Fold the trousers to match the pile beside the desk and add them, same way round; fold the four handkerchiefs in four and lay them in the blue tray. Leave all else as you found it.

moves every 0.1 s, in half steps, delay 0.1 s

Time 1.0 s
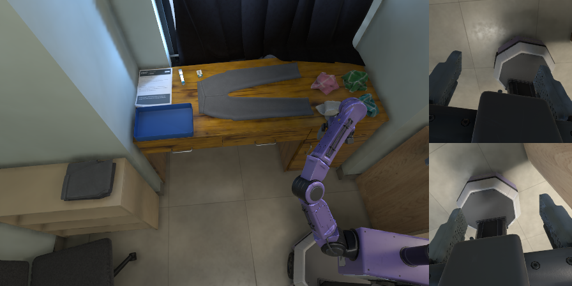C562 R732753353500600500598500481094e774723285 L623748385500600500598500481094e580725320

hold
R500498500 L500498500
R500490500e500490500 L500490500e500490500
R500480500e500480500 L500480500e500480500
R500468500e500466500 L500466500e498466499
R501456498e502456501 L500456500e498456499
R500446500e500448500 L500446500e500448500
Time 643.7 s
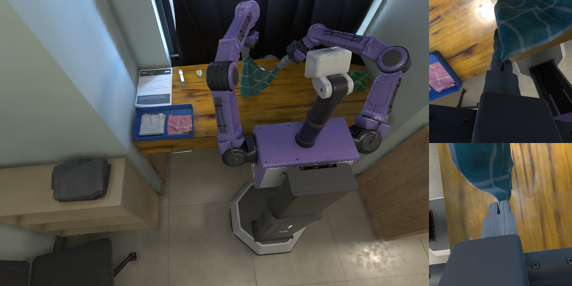C562 R575732480441581495492500600002e656667418 L530707473503600504583499444001e502650391

R515482501503500472500 L486526504503544497500
R514482503503500472500 L484528503503544497500
R512480502501500471500 L486528504503544497500
R514480503501500471500 L486530504503544499500
R515480501502500469500 L486528504501544498500
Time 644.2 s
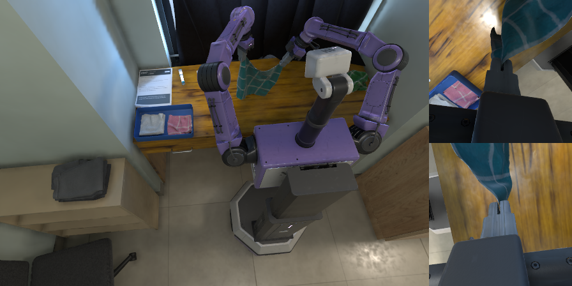C562 R578728481459591496492500600002e648661415 L527713474506600504561500421001e495653393

R514480503502500469500 L485528506501544498500
R511480504502500469500 L485528508501542498500
R509482505502500467500 L486528510503540499500
R508484507502500467500 L485530512500538500500
R508484507502500467500 L487530513500538500500e476526522
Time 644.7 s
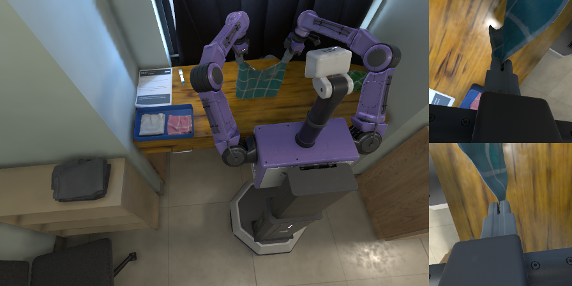C562 R581724481481598498492500600002e637658414 L524719475509600503533500406001e490657396

R508482507502500467500 L487530513500540500500
R506484506502500469500 L487526513500538500500
R505488504503500478500 L491518508500526500500
R502494501502500488500
hold
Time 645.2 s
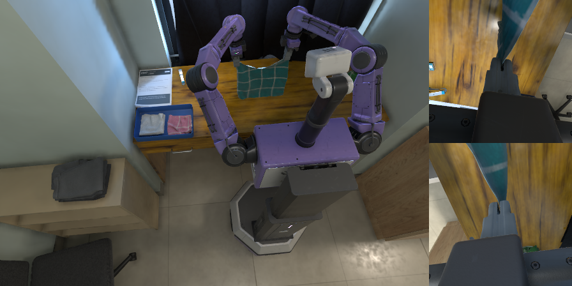C562 R582721483501600500492501600002e628659413 L521724478509600500510499400001e486661400

hold
hold
hold
hold
L500500500
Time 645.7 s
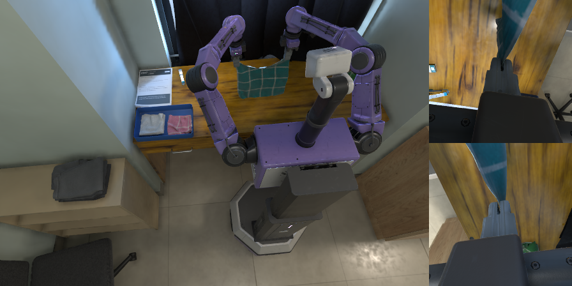C562 R583721483503600500492500600002e627658413 L522724478509600500508500400001e486661400

hold
hold
hold
hold
hold
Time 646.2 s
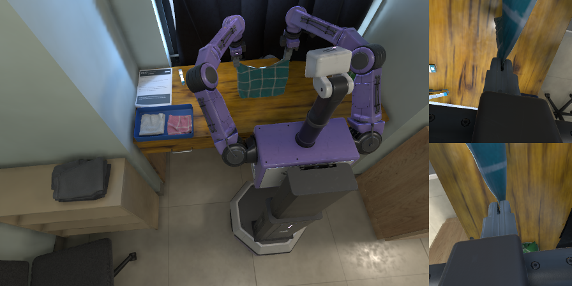C562 R583721483503600500492500600002e627658413 L522724478509600500508500400001e486662400

hold
hold
hold
hold
hold
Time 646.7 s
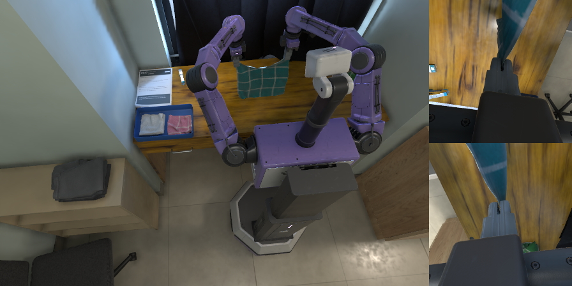C562 R583721483503600500492500600002e627658413 L522724478509600500508500400001e486662400

hold
hold
hold
hold
hold
R501502517 L497500516
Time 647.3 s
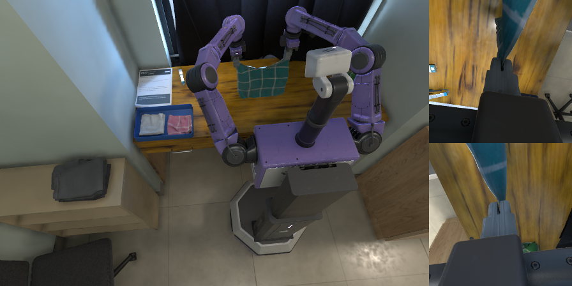C562 R583721483503600500492500600002e627658413 L522724478509600500508500400001e486662400

R501506534 L495502534
R503508549 L492504548
R503510556 L491508554502502501500
R503508554 L491506554
R501506549 L491504547
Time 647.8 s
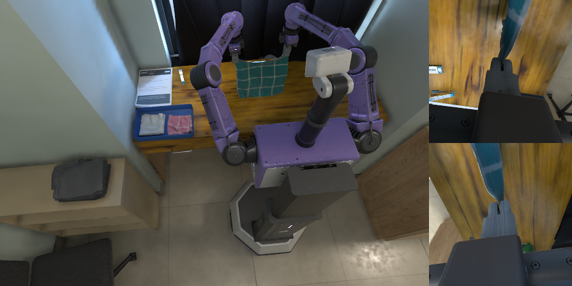C562 R583722491503600500492501600002e625664418 L520725486509600500508500400001e489665405

R500504532 L494502532
hold
hold
R500498500 L500498500
hold
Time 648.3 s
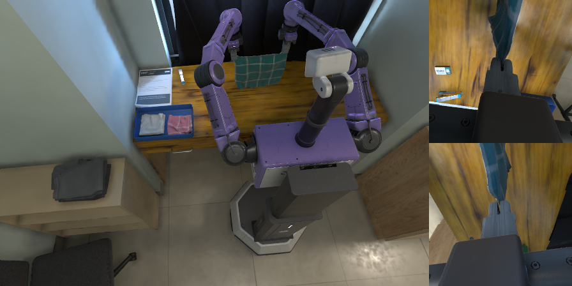C562 R583723496503600500492500600002e622670423 L519726491509600501508500400001e492668409

hold
hold
hold
hold
hold
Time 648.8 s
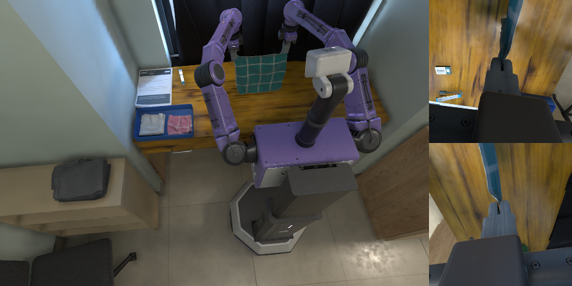C562 R583723496503600500492500600002e622670423 L519726491509600501508500400001e492668409

hold
hold
hold
hold
hold
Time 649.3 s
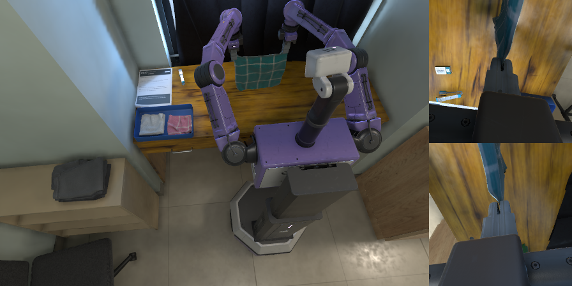C562 R583723496503600500492500600002e622670423 L519726491509600501508500400001e492668409

hold
hold
hold
hold
hold
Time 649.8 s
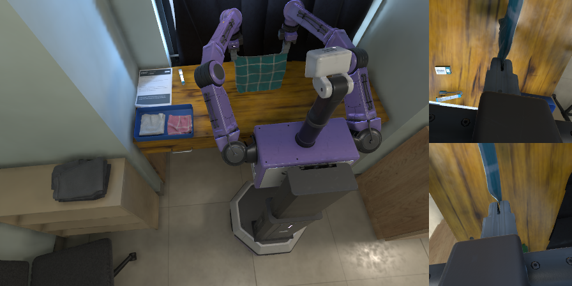C562 R583723496503600500492500600002e622670423 L519726491509600501508500400001e492668409

hold
hold
hold
hold
hold
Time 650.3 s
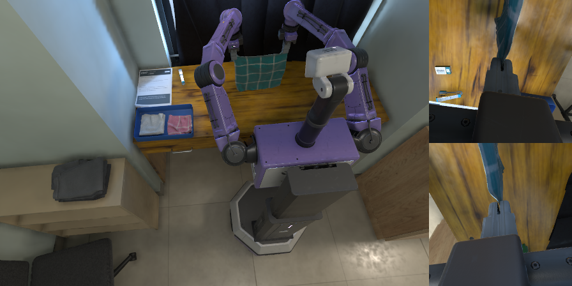C562 R583723496503600500492500600002e622670423 L519726491509600501508500400001e492668409

hold
hold
hold
hold
hold
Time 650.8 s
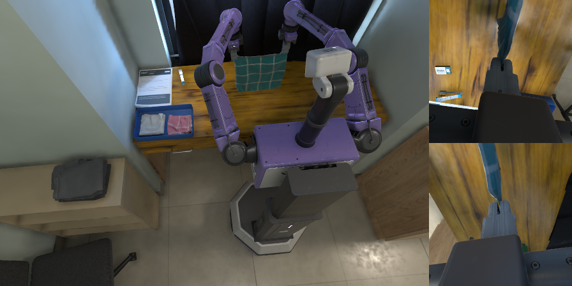C562 R583723496503600500492500600002e622670423 L519726491509600501508500400001e492668409

hold
hold
hold
hold
hold
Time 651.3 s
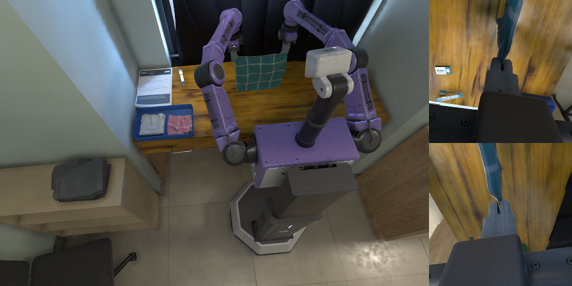C562 R583723496503600500492500600002e622670423 L519726491509600501508500400001e492668409

hold
hold
R504508461503500499500 L502510461503500499500
R507518422506500500500 L505520422506500500500
R510524387509500499500 L508526387508500501500e430450413
R510532368513500500500 L510532368510500501500
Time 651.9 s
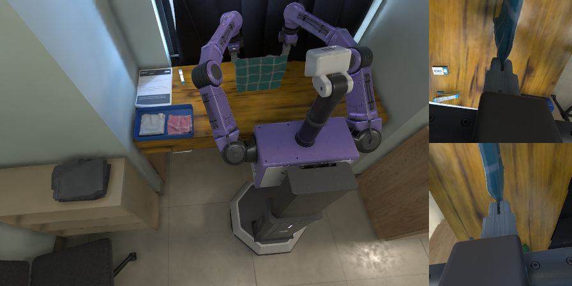C562 R583725490503600502492498600002e627660414 L520728484509600503508502400001e486663401

R511556354516500501500 L512554356515500501500
R512582344521500501500 L511580348521500501500
R511610339523500501500 L512608344523500501500e442482394
R512634342523500501500 L514632344523502501500e468486420
R512644363518500502500 L513642365518502502500e499484460
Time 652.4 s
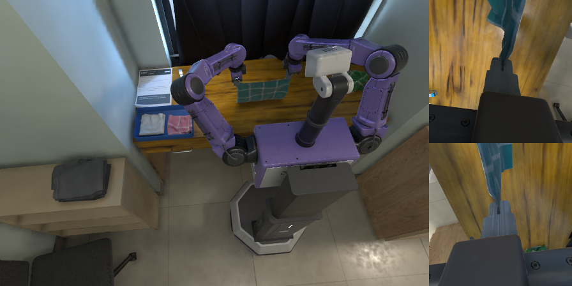C562 R586740458503598517492483598002e632645391 L522743454507598518509517402001e473657379

R512640394514500503500 L511638396515502501500e534476494
R509618429508500503500e430506487 L509616427e552474521
R506592451e443514506 L506590449504502499500e558480534
R502558469e466512514 L504558468
R501528484e484506510
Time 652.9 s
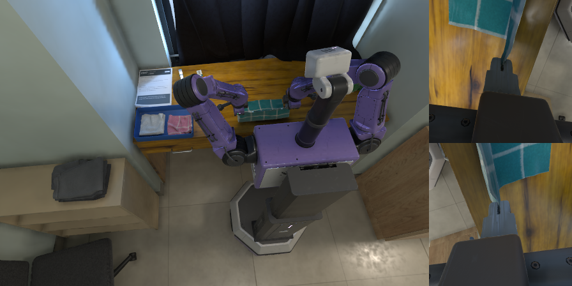C562 R588764440502597526493475596002e620645387 L524767436507596526508525404001e480653380

R500510494e494502504
Re499500502
hold
hold
hold
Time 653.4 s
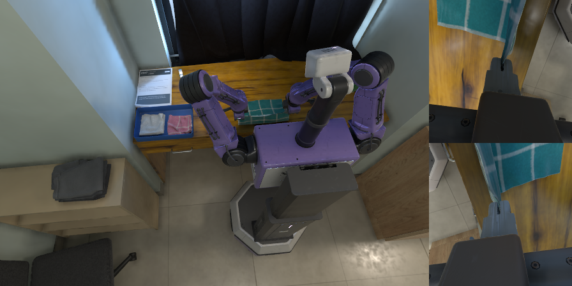C562 R588768438501597525493475596002e618646388 L524771433507596526508525404001e483652383

hold
R501498509488500498500 L501498509487500500500
R503496518473498498500 L501498517473498499500
R504494525461500498500 L503496522461498498500
R504498531457500496500 L504498527457500496500
R504504546461500498500 L505504542460502495500
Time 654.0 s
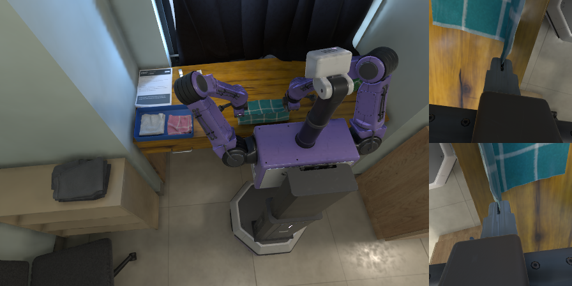C562 R588767440503599510492490599002e629650401 L524770436507599511509511401001e476660388

R502510564465500497500 L504510558465502497500
R501516578469500498500 L501516574470500496500
R501522585472500497500 L501522580472500497500
R503534579473500498500 L499532578473500498500
R503544573475500498500 L500544570475500498500
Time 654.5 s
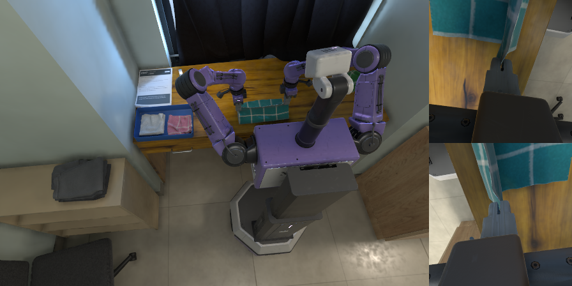C562 R588770455505599485492515599002e632664420 L524773450510598486508485401001e478672405

R503552566477500499500 L499550565477500499500
R502554564479500499500 L501552561477498499500
R501554553484500499500 L503550549482498498500
R501552540488500498500 L503546537488500498500
R502550532492500499500 L502540526492500499500
